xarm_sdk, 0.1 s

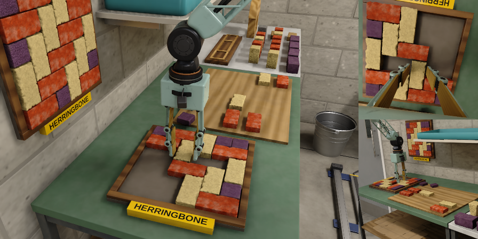R 847 118 52, 0 0 -100, 100 5 0, 60. Base. Camera 621 846 622, 27 -81 -52, -95 -32 1
arm.set_servo_cartesian([846.6, 117.7, 51.6, 180.0, 0.0, 93.0])
arm.set_gripper_position(292)
base.move(0.0, 0.0, 0.0)

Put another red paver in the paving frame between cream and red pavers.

arm.set_servo_cartesian([846.3, 115.4, 72.6, 179.9, 0.1, 93.0])
arm.set_gripper_position(321)
